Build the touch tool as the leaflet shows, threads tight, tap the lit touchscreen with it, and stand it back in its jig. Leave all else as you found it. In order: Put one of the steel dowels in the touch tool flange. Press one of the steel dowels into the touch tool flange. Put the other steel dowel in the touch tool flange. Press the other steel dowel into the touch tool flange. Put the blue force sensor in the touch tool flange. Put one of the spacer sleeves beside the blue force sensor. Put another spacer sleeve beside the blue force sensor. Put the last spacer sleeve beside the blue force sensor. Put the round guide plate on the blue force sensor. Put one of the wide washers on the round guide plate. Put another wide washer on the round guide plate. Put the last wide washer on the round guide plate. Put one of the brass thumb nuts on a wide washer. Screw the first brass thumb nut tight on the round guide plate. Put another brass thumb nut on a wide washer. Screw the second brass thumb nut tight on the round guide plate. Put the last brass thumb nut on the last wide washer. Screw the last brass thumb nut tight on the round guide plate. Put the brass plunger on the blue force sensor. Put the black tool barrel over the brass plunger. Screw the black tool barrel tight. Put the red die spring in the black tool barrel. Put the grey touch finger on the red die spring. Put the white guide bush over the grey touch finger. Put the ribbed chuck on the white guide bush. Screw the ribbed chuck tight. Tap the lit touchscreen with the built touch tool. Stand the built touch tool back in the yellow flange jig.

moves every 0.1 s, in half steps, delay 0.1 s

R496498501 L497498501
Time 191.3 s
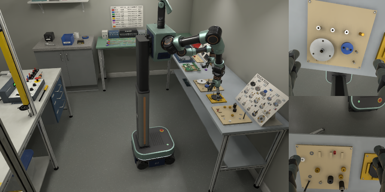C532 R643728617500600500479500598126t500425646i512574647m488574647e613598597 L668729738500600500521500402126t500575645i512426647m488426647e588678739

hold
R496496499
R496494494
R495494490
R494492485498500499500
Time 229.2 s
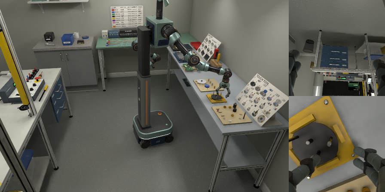C532 R683762666500600500595500468059t500462645i512538647m488537647e609681685 L495777841425565487516500401126t500575645i512426647m488426647e476694830

R497522501
R497520501
R498516499498500499500
hold
R498508499
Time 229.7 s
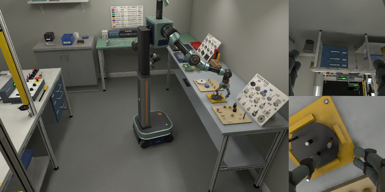C532 R683763666499600500595501468059t500462645i512538647m488537647e611680686 L495777841425565487516499401126t500575645i512426647m488426647e476694830

R498500499
R498498499t500498502
Rt500498501
hold
hold
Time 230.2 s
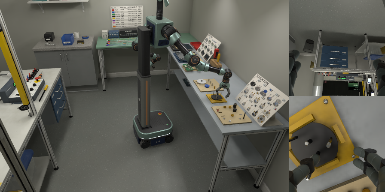C532 R683762666499600500595501468060t500461646i512538647m488537647e609681685 L496776841425564487516500401126t500575645i512426647m488426647e476694830

R496486501t500497500i500502500m500503500
R495472507t500496500
R490460530501506498500t500498500
R478458564501510498500m500501500
R465464602500514500500t500501500
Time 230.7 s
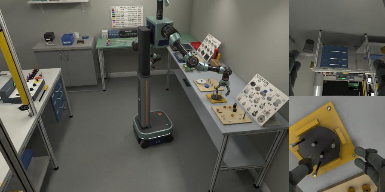C532 R680755675500600499593499464065t500458646i512539647m488540647e603684681 L496776840425564487516500401126t500575645i512426647m488426647e476694830

R457474629500518500500
R454486639500522500500
R455498641502522501500
R458510640502520501500
R460518634502520501500
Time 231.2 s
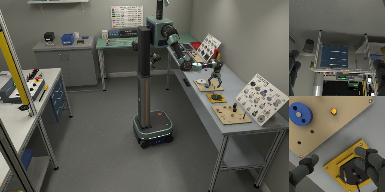C532 R670753707501600500586499449064t500459646i512539647m488540647e592697692 L496776841425564487516500401126t500575645i512426647m488426647e476694830

R464526610500516500500
R470532587500512500500
R480532557500508500500
R490528530
R496520511503502499500
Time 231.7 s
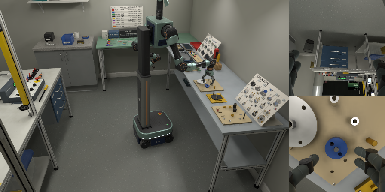C532 R663761727500600499580499441064t500459646i512539647m488540647e586704707 L495776841425565487516500401126t500575645i512426647m488426647e476694830

R499512502
R498506499500500500500
hold
hold
hold
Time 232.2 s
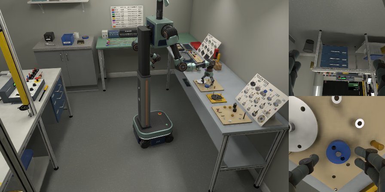C532 R663763727501600500580499440064t500459646i512539647m488540647e586704708 L496776841425564487516500401126t500575645i512426647m488426647e476694830

R500508500500504500500
R501520498500508500500
R501524498
R500520500
R500510500
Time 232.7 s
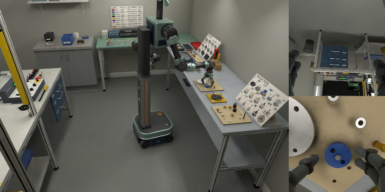C532 R664768727500600500578500438064t500459646i512539647m488540647e587704709 L496776841425564487516500401126t500575645i512426647m488426647e476694830

hold
hold
Rt500504500i500496500m500496500
Rt500505500i500495500m500495500
Rt500505500m500495500
Rt500505500i500495500m500495500
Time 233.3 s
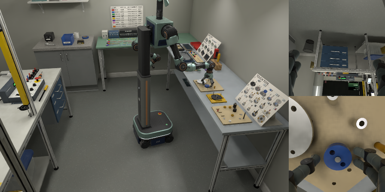C532 R664768727500600500578499438055t500463646i512535647m488536647e587704709 L496776841425564487516500401126t500575645i512426647m488426647e476694830

Rt500506500i500495500m500495500
Rt500506500i500495500m500495500
Rt500506500i500494500m500495500
Rt500506500i500494500m500495500
Rt500504499i500497499m500498499
Rt500510497i500493498m500493498
Rt500516495i500488497m500489497
Rt500518494i500486496m500487497
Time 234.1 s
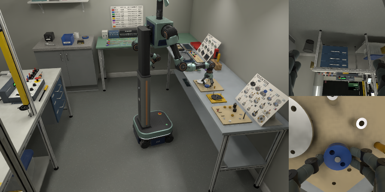C532 R664768727500600500578499438043t500470646i512530647m488530646e587704709 L496776841425564487516500401126t500575645i512426647m488426647e476694830

Rm500486497
Rt500517495i500485496
hold
hold
R499484497
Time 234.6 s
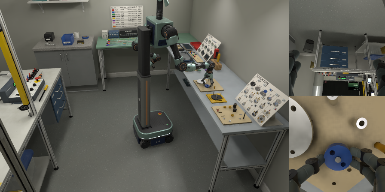C532 R664768727500600500578500438042t500471645i512530647m488530646e587704709 L496776841425564487516500401126t500575645i512426647m488426647e476694830

R499470491
R504458463500498500500
R508452433502494501500
R514452399500490500500
R515456376500490500500
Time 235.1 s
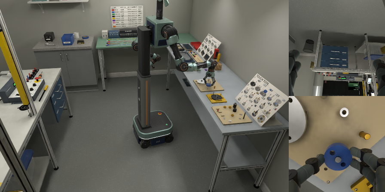C532 R666758715501600500581499441042t500471645i512530647m488530646e588700697 L496776841425564487516499401126t500575645i512426647m488426647e476694830

R519464367500490500500
R519468365500488500500
R518476375500488500500
R515484389500490500500
R511496413500494500500
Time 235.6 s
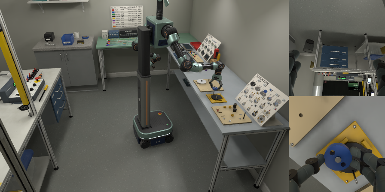C532 R671752682500600500586500449042t500471645i512530647m488530646e592687676 L496776840425564487516500401126t500575645i512426647m488426647e476694830

R509508437500496500500
R502522469
R499530489498498499500
R497528501
R499518504
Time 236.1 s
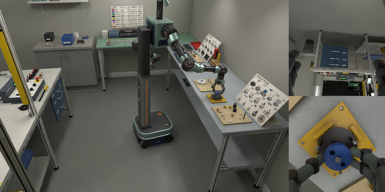C532 R673758673500600500587500451042t500471645i512530647m488530646e594686676 L496776841425564487516500401126t500575645i512426647m488426647e476694830

R499506502
R497500501
hold
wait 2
R497502501499500497500
R495508502497500497500
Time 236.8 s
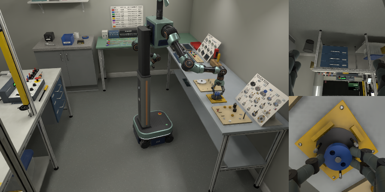C532 R673760673501600499587499451042t500471645i512530647m488530646e594687676 L496776841425564487516500401126t500575645i512426647m488426647e476694830

R495512502
R497512501
R499514502
R497518501
R497516501
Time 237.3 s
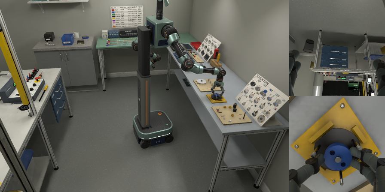C532 R672764673501600499587498451042t500471645i512530647m488530646e594688678 L496776841425564487516500401126t500575645i512426647m488426647e476694830

R497512501
hold
hold
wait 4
R500494500
hold
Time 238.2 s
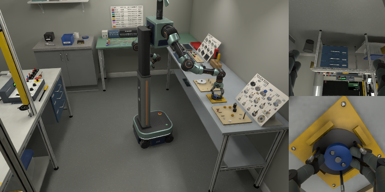C532 R672765673501600499587498451042t500471645i512530647m488530646e594688679 L496776841425564487516500401126t500575645i512426647m488426647e476694830

hold
R497498501
hold
Rt500508498i500493499m500493499
Rt500499500i500499500m500499500
Rt500499500i500502500m500501500
Rt500498500i500503500m500503500
Rt500497500i500504500m500504500
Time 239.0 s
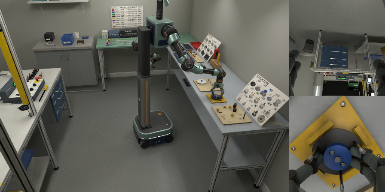C532 R672765673501600499587498451046t500468646i512532647m488532647e594688679 L496776841425564487516500401126t500575645i512426647m488426647e476694830

Rt500495500i500504500m500505500
Rm500503500
hold
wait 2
R497490501
R497476501
